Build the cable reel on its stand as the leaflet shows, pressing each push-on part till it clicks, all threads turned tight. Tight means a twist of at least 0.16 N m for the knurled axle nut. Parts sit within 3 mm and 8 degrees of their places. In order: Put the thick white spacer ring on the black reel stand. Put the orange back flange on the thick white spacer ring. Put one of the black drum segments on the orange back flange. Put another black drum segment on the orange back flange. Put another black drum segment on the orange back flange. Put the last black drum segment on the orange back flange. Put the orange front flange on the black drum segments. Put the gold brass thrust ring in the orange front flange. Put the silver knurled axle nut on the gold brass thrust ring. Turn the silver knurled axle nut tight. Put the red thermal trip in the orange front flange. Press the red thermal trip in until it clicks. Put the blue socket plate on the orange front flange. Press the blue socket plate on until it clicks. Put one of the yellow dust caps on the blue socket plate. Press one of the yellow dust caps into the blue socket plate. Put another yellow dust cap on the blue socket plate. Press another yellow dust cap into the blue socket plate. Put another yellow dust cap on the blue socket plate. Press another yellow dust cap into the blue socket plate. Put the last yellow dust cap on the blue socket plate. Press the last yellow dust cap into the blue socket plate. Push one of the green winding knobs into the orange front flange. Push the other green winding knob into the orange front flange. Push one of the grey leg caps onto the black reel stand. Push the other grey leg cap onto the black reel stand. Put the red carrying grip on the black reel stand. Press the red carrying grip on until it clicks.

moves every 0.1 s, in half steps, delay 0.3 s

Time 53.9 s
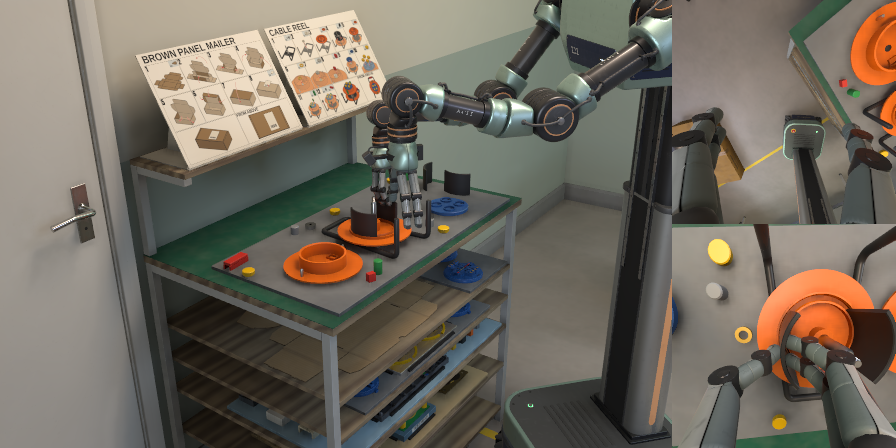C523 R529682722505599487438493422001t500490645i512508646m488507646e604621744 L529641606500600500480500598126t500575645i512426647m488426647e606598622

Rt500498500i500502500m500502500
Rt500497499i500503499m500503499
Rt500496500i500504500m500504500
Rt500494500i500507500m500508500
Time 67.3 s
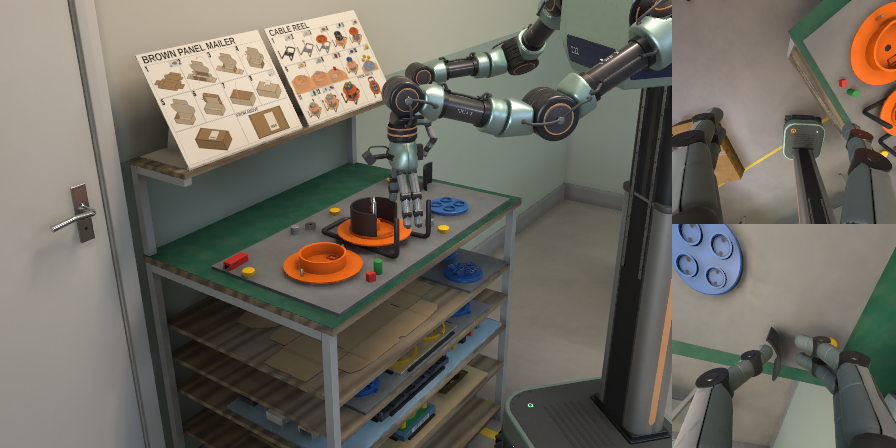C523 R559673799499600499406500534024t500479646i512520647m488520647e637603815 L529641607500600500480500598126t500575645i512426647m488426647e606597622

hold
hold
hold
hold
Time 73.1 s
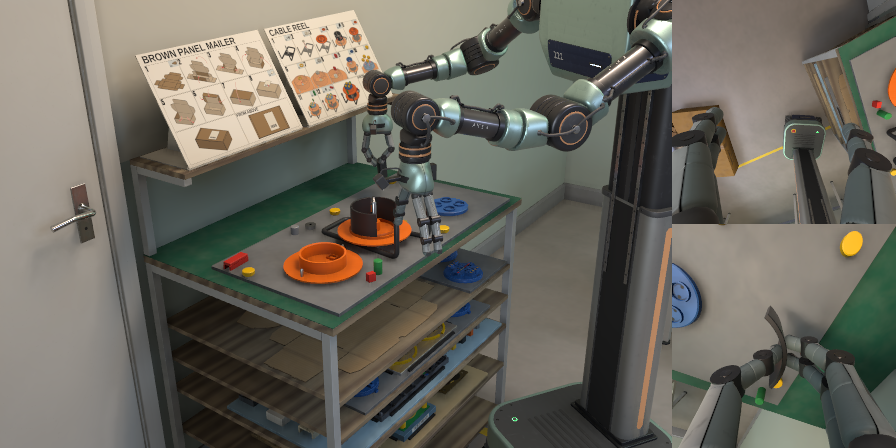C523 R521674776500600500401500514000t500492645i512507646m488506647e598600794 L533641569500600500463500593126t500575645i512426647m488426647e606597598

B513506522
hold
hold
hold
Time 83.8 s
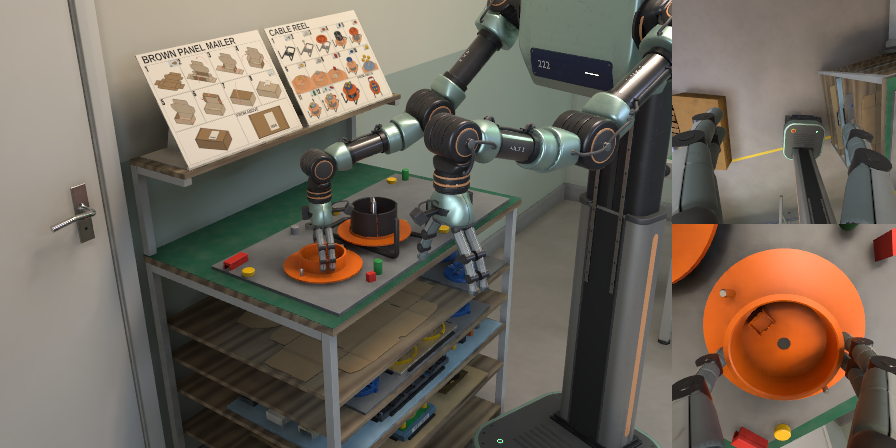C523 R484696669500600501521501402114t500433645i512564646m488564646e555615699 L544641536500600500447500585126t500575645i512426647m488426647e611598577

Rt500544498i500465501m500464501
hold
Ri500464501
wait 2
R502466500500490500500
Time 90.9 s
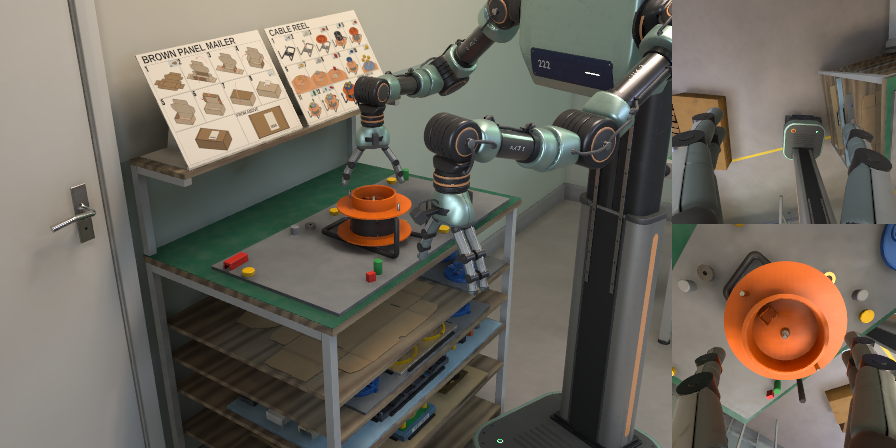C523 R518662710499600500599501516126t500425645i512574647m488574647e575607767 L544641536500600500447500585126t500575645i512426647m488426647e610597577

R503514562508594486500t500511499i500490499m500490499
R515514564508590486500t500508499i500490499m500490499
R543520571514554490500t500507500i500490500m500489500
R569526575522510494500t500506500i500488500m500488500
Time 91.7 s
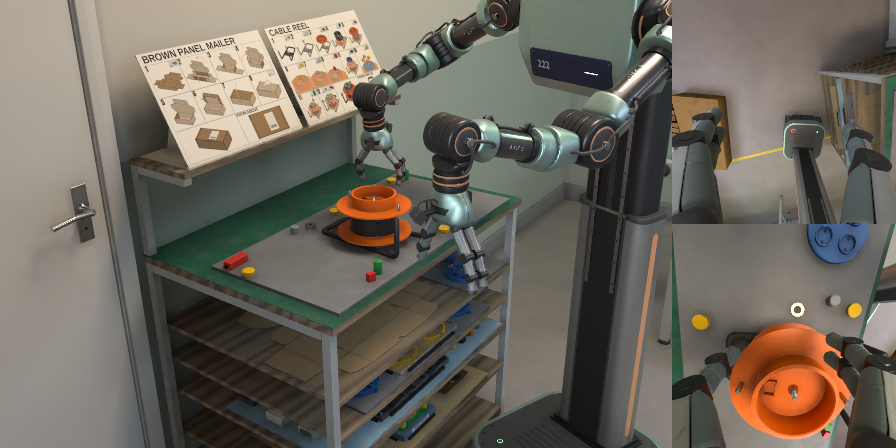C523 R528669731513598512588494454091t500443646i512552647m488551647e574591778 L544641536500600500447500585126t500575645i512426647m488426647e610597577

R520574500470558524500t500509497i500488487m500489488
R508578488470560528500t500509494i500491492m500497494
R504568486476552526500t500509490i500497496m500497497
R504534490488528514500t500513487i500498499m500497499
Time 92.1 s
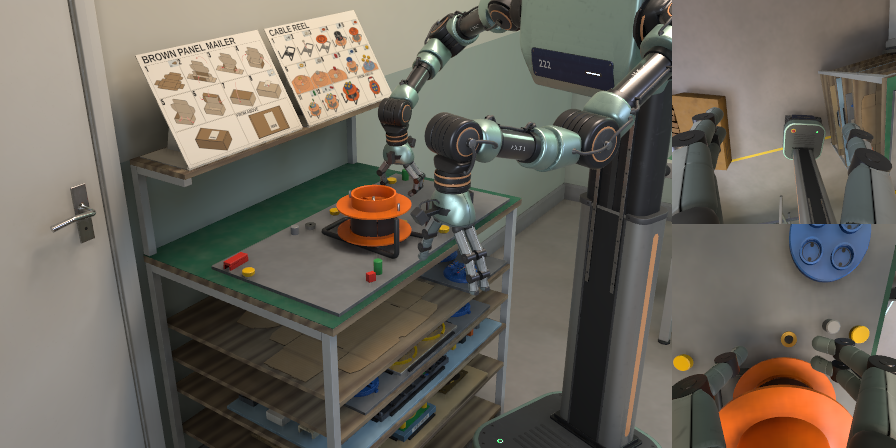C523 R540683737507599509580500440065t500452645i512534636m488534635e579584784 L544641536500600500447500585126t500575645i512426647m488426647e610597577

Rt500511491m500501500
Rt500507500i500495499m500497499
Rt500494504i500499500m500499500
Rt500498498
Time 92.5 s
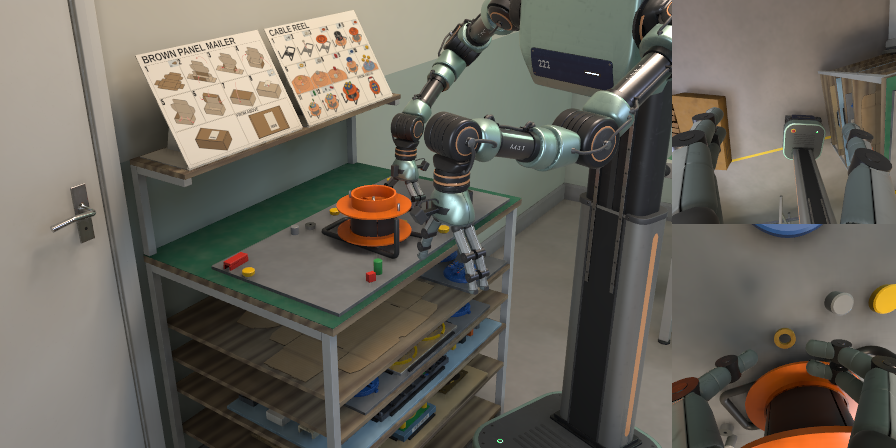C523 R540694735493600494559499419045t500467633i512529630m488529631e590590784 L544640536500600500447500585126t500575645i512426647m488426647e610597577

Rt500501495
Rt500504495
Rt500503499i500497499m500496499
R502510500500500502500t500502500i500501500m500499500
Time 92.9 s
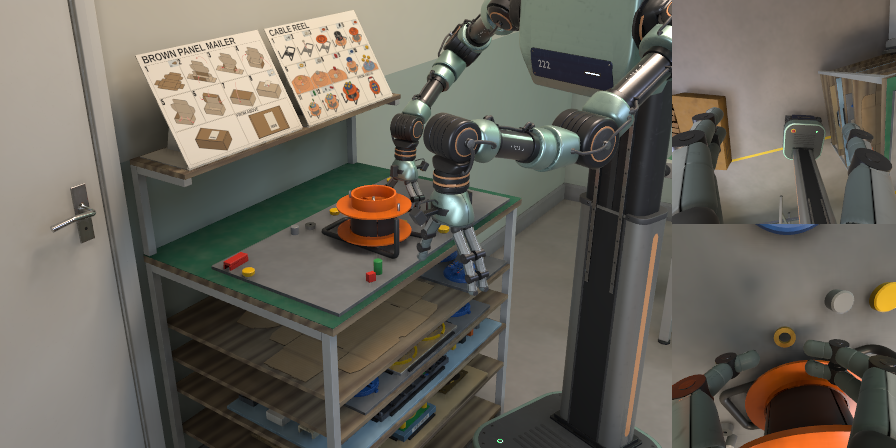C523 R540694735494600495559499419044t500467632i512527630m488529631e590590784 L544641536500600500447500585126t500575645i512426647m488426647e610597577

R500534498
R500550498
R502550498m500501500
R502534498
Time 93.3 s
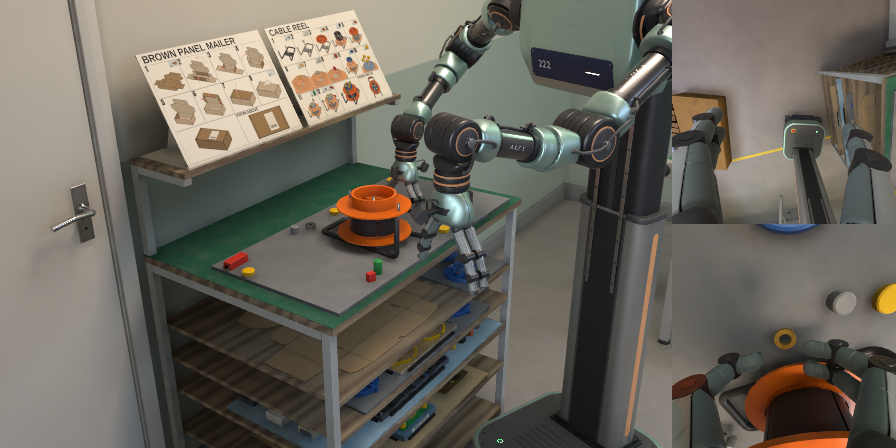C523 R540696735493600495559500420039t500471630i512527630m488527630e591592784 L544641536500600500447500585126t500575645i512426647m488426647e610597577

R502514498
hold
hold
Rt500505500i500496501m500495500
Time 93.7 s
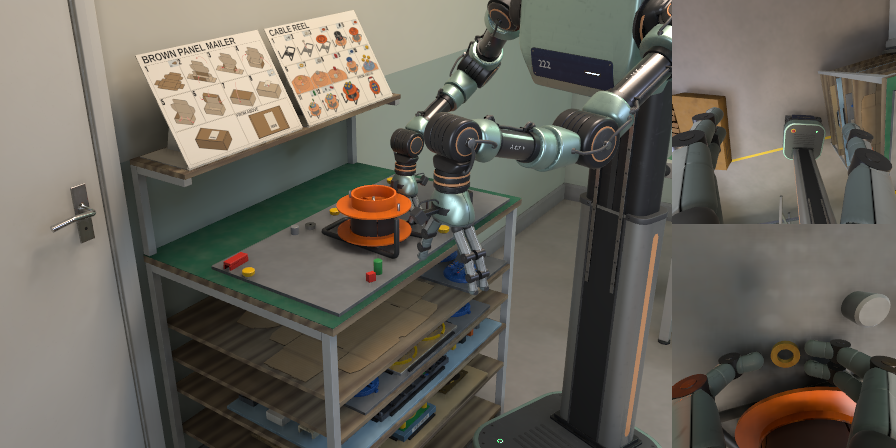C523 R539705734493600494559500419040t500471630i512528630m488528631e598604777 L544641536500600500447500585126t500575645i512426647m488426647e610597577

hold
Ri500495501m500495500
R502500502t500503500i500495500m500495500
Ri500495500m500495500
Rt500502500i500495500m500495500
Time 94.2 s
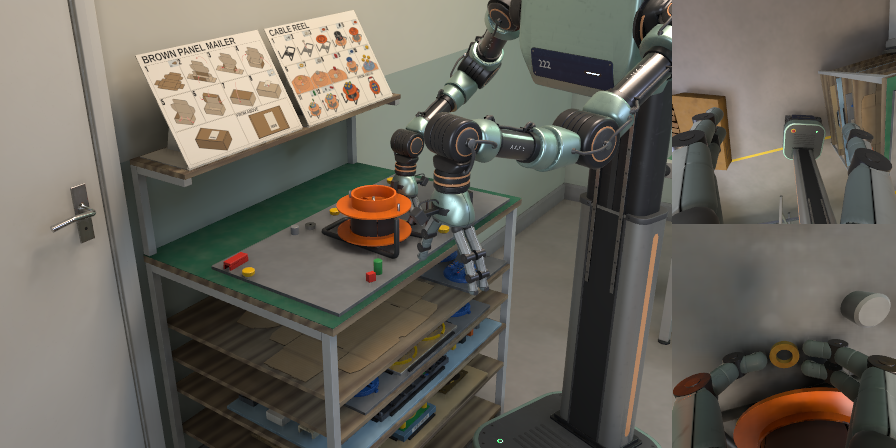C523 R539705734493600494559500419033t500475630i512526631m488524631e599605777 L544641536500600500447500585126t500575645i512426647m488426647e610597577

Rt500503500i500495500m500495500
Rt500503499i500495500m500495500
Rt500499499i500495500m500500499
Rt500500499i500500501m500499499
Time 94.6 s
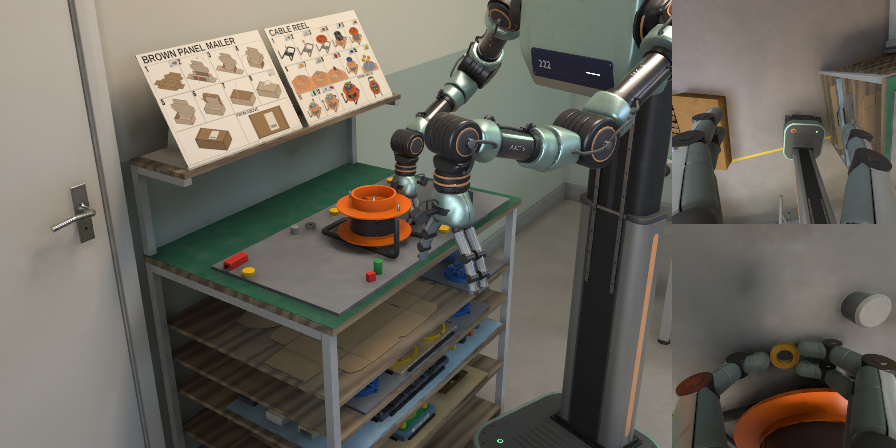C523 R539705734493600495559500419025t500477630i512521630m488519631e599605777 L544641536500600500447500585126t500575645i512426647m488426647e610597577

Rt500502499i500500499m500498499
Rt500504498i500499499m500497499
Rt500503499m500498500
Rm500497500
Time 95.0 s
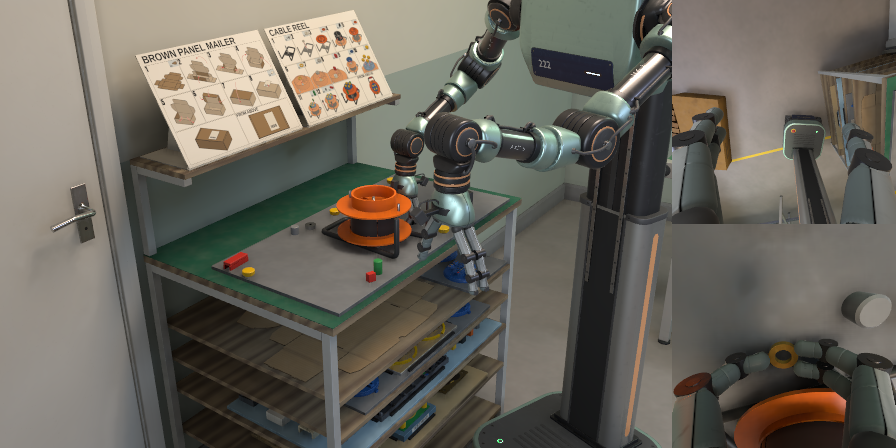C523 R539705734493600495559500419023t500477629i512518630m488517630e599605777 L544641536500600500447500585126t500575645i512426647m488426647e610597577

Rt500503500i500498500
Rm500497499
hold
R502494500t500503499m500496498
R504480500502500500500
R514458498504500502500i500497499
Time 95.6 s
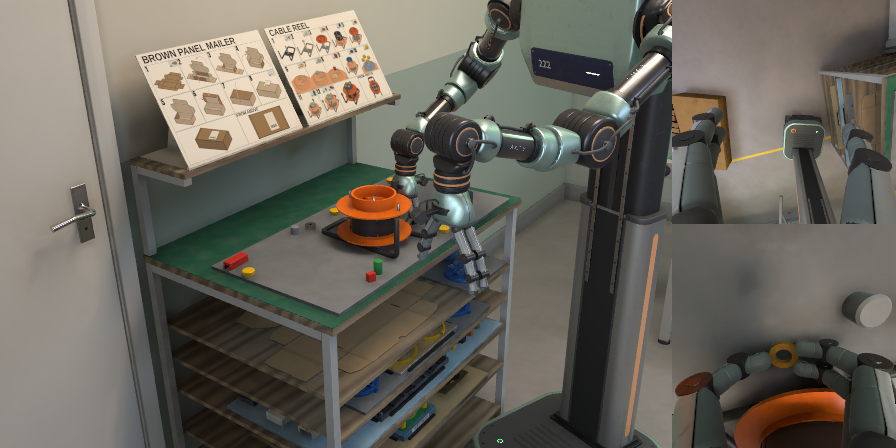C523 R539705734493600495559500419022t500479629i512518630m488517631e599605777 L544641536500600500447500585126t500575645i512426647m488426647e610597577

R530430496510500504500
R540408491516500502500m500498499
R536394480518500500500t500503499m500499500
R518392472520500498500
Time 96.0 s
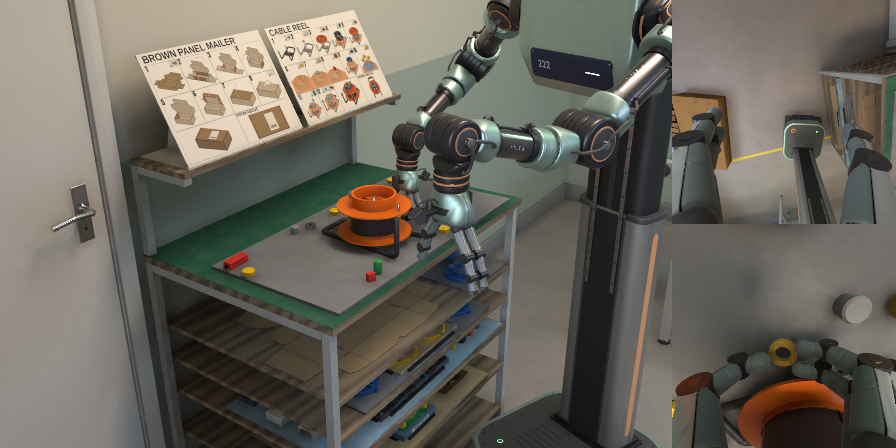C523 R541700734492600497559502419021t500479630i512518631m488515630e597601780 L544641536500600500447500585126t500575645i512426647m488426647e610597577

R494392462520500492500t500504499i500496499m500498500
R469404454516502490500
R443432445500500494500
R425470441484500500500t500504498
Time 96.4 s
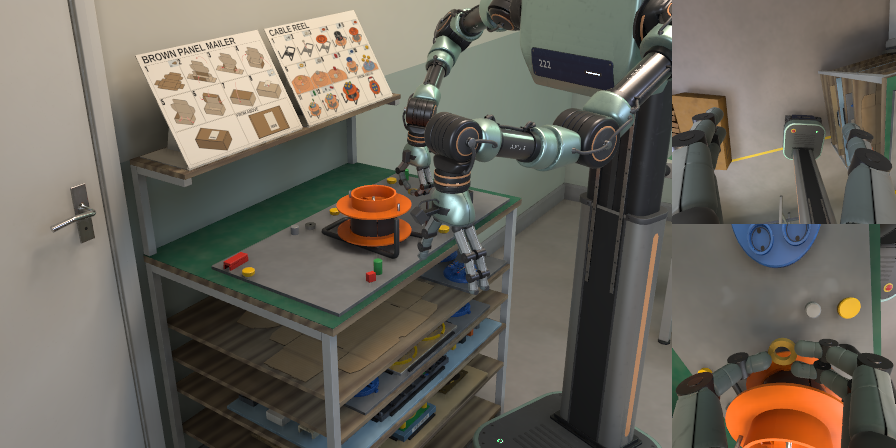C523 R546678730492599511560513421020t500479630i512518631m488514630e583581786 L544641536500600500447500585126t500575645i512426647m488426647e610597577

R409498443476500504500
R411516445474500504500
R429522457480500504500
R452522469486500504500
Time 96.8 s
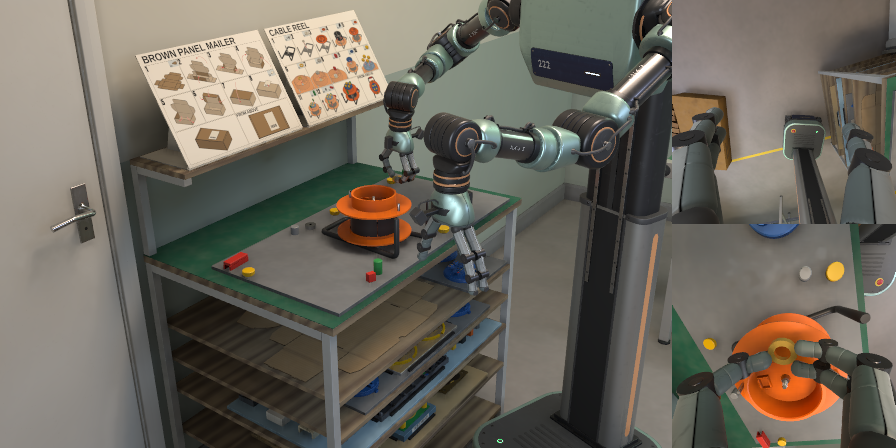C523 R533667718495600508559509420020t500479630i512518631m488514630e579591780 L544641536500600500447500585126t500575645i512426647m488426647e610597577

R480512486
R498502496t500503498m500499499
hold
R504496500500500502500
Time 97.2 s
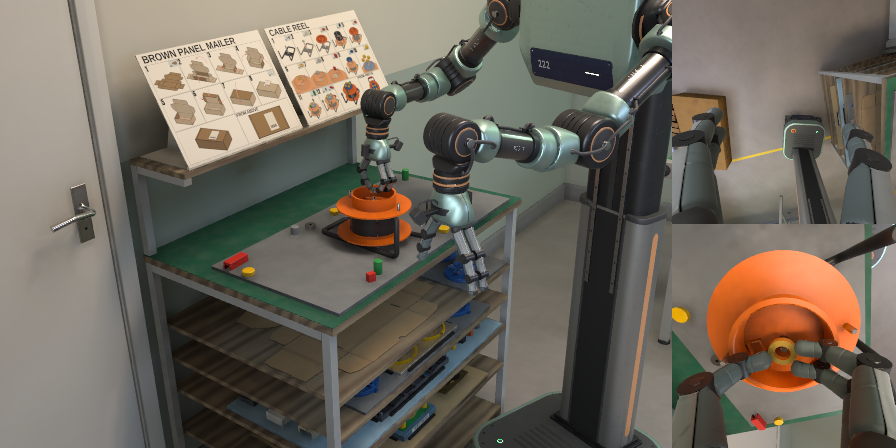C523 R519671710494600495559500420020t500479630i512518631m488514630e580607769 L543641536500600500447500585126t500575645i512426647m488426647e610597577

hold
R502498500m500499500
hold
hold
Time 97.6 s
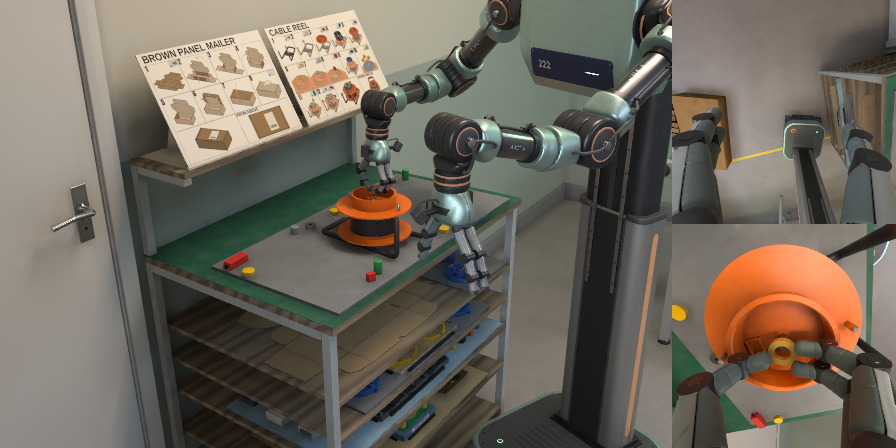C523 R519671710493600495560500420020t500479630i512518631m488514630e580608768 L544641536500600500447500585126t500575645i512426647m488426647e611597577

R498508500504500496500
R496518496508500492500
R500526494508500492500
R504524496
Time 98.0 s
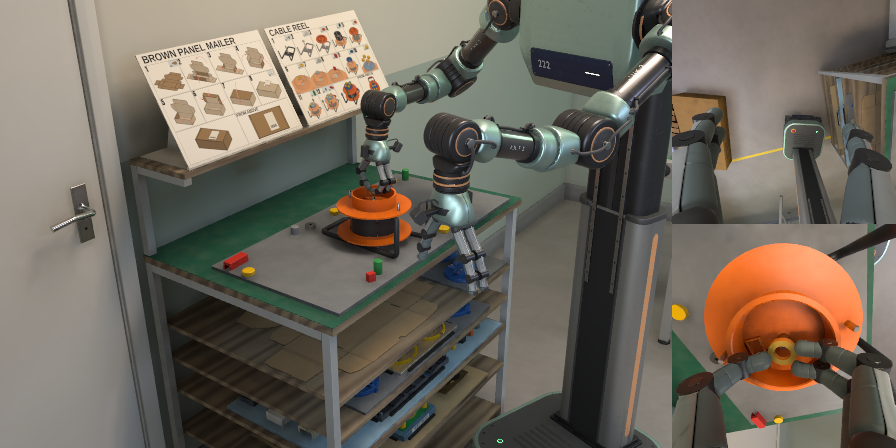C523 R519672710493600495559500420020t500479630i512518631m488514630e580608768 L544641536500600500447500585126t500575645i512426647m488426647e610597577

R504514500
hold
hold
hold
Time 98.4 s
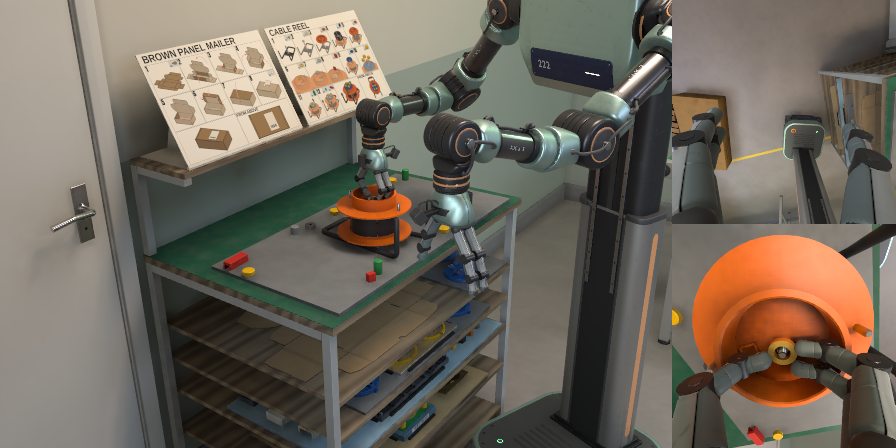C523 R518677709497600499559501420020t500479630i512518631m488514630e582616760 L544641536500600500447500585126t500575645i512426647m488426647e610597577

R502496500t500502499i500497498
R502492500t500501500i500499500m500499500
R502474500t500499500i500501500m500501500
R502456500t500498500i500503500m500503500
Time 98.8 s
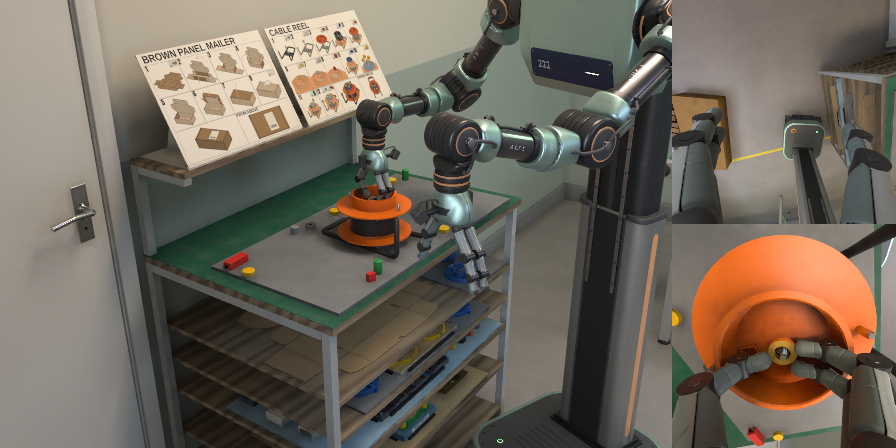C523 R518677709497600499559501420020t500479630i512518631m488514630e582616760 L544641536500600500447500585126t500575645i512426647m488426647e611597577

R502446500t500496500i500504500m500504500
R504446500t500498499m500507500
R504464500
Rt500501499
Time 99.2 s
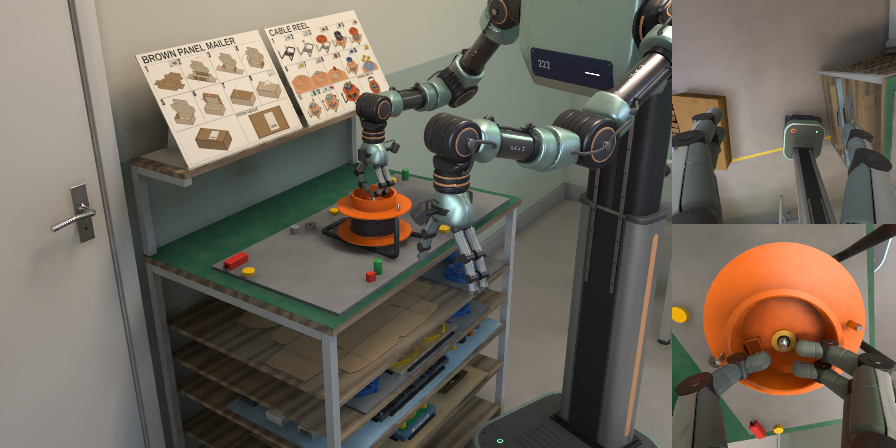C523 R518671709497600499559501420023t500478630i512520631m488515630e580614762 L544641536500600500447500585126t500575645i512426647m488426647e610597577

hold
hold
Rt500500501
Rt500494506i500506505m500506506
Rt500481514i500522514m500522515
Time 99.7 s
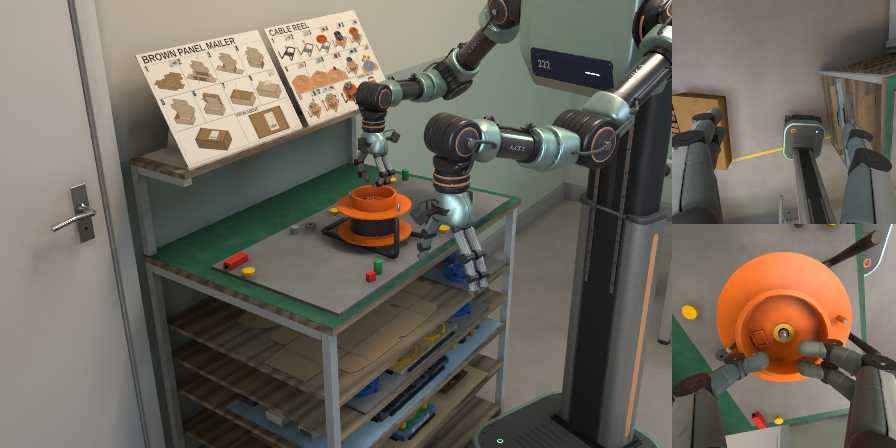C523 R518665709497600499559501420028t500477629i512522631m488522631e577609765 L544641536500600500447500585126t500575645i512426647m488426647e610597577

Rt500461516i500540516m500540516
Rt500461511i500544509m500544509
Rt500472503
Rt500484498m500515498
Rt500492498i500504499
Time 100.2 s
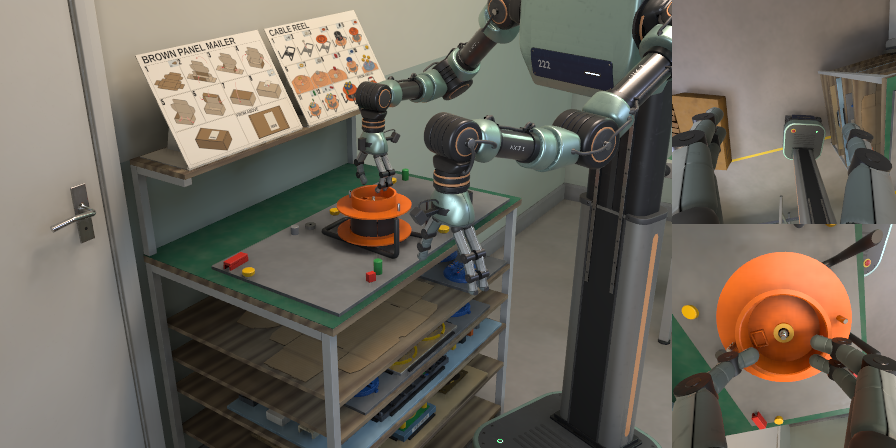C523 R518666709497600499559501420069t500457644i512543645m488543645e577609765 L544641536500600500447500585126t500575645i512426647m488426647e610597577

hold
R498496504t500504500i500496500m500496500
R480486512500510502500t500512500i500488500m500488500
R456476523498522502500t500512500m500488500
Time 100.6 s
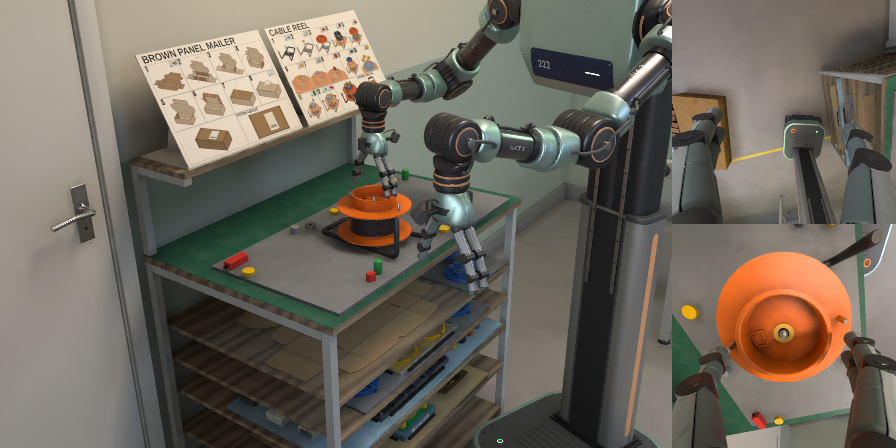C523 R518666709497600499559501420126t500427646i512573647m488573647e577609765 L544641536500600500447500585126t500575645i512426647m488426647e610597577

R430480535496542502500t500509499i500489499m500489499
R409494547496558504500t500507500i500489500m500489500
R401512541498560504500t500505500i500489500m500488500
R402530529498552504500t500505500i500488500m500488500
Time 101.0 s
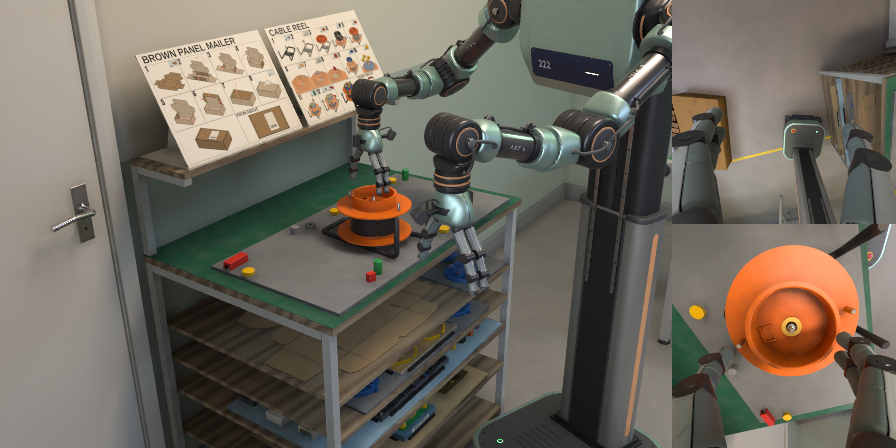C523 R514663712496600499553501415110t500436646i512563647m488563647e574606767 L544641536500600500447500585126t500575645i512426647m488426647e610597577

R412550511500530504500t500506500i500489500m500488500
R422568505t500508500i500488500m500488500
R438580517t500509500i500488500m500488500
R450582537t500509500i500488500m500488500
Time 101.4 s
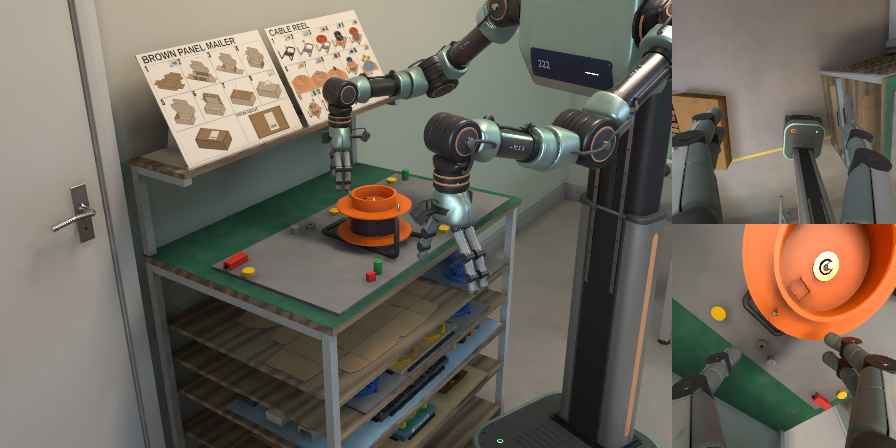C523 R493666720494600498516499401089t500443646i512550647m488550647e566608760 L544641536500600500447500585126t500575645i512426647m488426647e610597577

R465572552t500509500i500490500m500495500
R475558550t500509500i500495500m500495500
R488534532t500509500i500496500m500496500
Rt500507500i500499500m500499500
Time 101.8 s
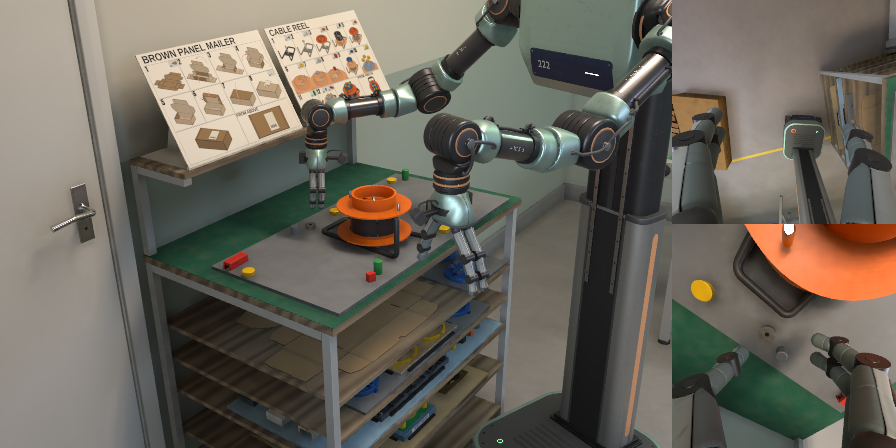C523 R478681724494600499511500401066t500453646i512536647m488535647e559613744 L544641536500600500447500585126t500575645i512426647m488426647e611598577

R504498500t500503499i500496499m500496499
Rt500503500i500499500m500499500
R504496500t500503500i500498500m500498500
Rt500506499i500497500m500497500
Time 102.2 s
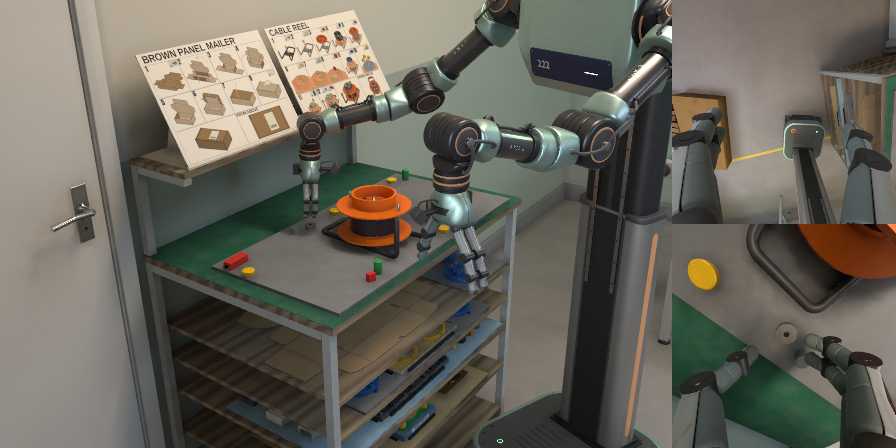C523 R474690731493600499511500401050t500464646i512530647m488531647e556612740 L544641536500600500447500585126t500575645i512426647m488426647e611598577

Rt500501500i500500499m500499500
Rt500502500i500502500m500501500
hold
hold
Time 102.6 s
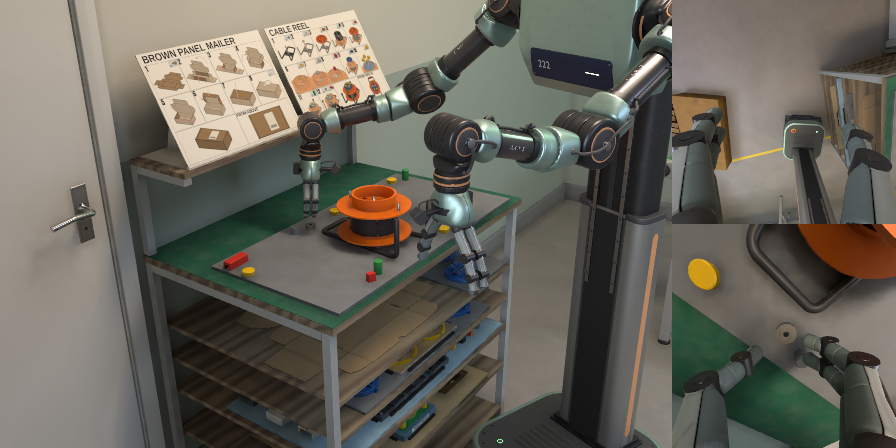C523 R474690731493600499512500401042t500469645i512527647m488528646e556612740 L544641536500600500447500585126t500575645i512426647m488426647e611598577

R504496498
R506496498
hold
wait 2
R504524498
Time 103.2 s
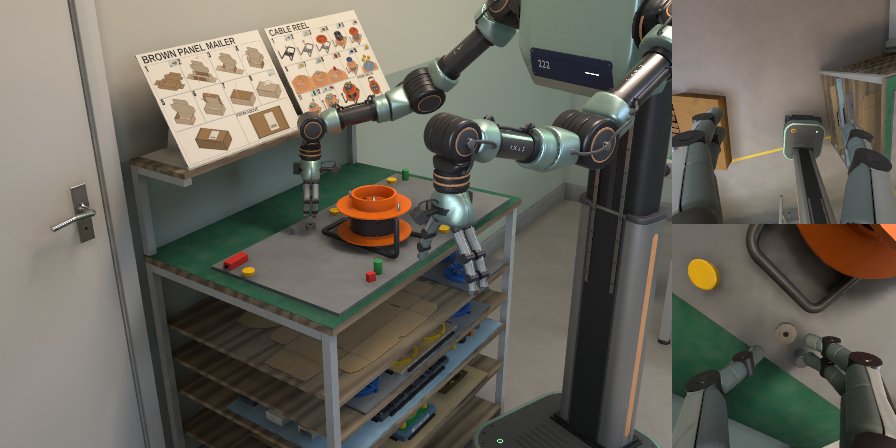C523 R475690731493600499512500401043t500470646i512530647m488529646e556612741 L544641536500600500447500585126t500575645i512426647m488426647e611598577

R506550496
R506554494
R504540496500500500500
R504520500
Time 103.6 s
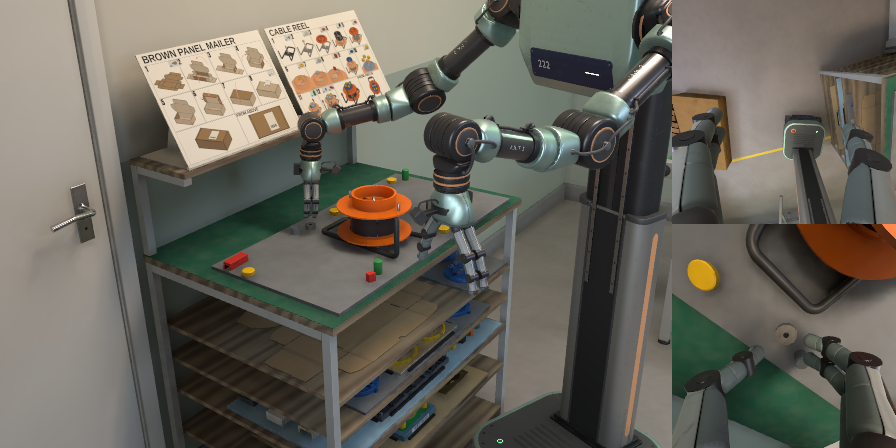C523 R475692731493600499512500401043t500470646i512530647m488529646e556612740 L544641536500600500447500585126t500575645i512426647m488426647e611598577

hold
R504496500
Rt500504500i500496500m500496500
Rt500511500i500489500m500489500
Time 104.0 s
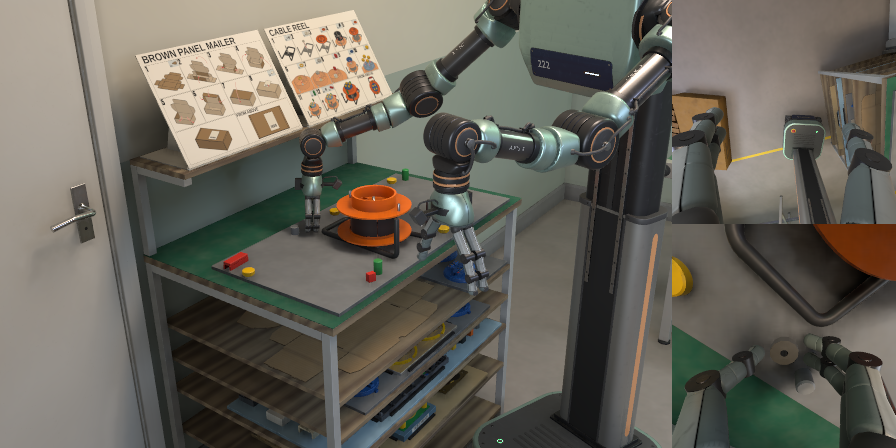C523 R475701730494600499511500401043t500470646i512530646m488529646e553612734 L543641536500600500447500585126t500575645i512426647m488426647e611598577

Rt500504499i500497499m500497499
Rt500510497i500492498m500492498
Rt500515495i500488497m500488497
Rt500516495i500487497m500488497
